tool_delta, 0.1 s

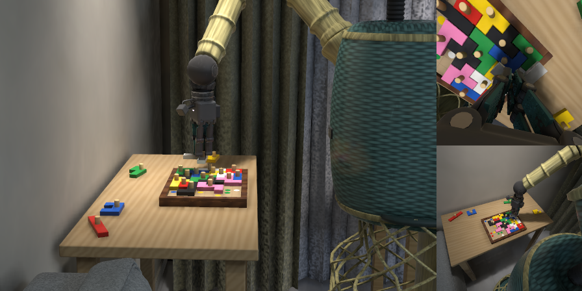R -46 408 1749, -1 100 1, -36 -1 93, 6. Camera 502, 0 22 98, 100 0 0

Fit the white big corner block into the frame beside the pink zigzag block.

R489434499501500502495
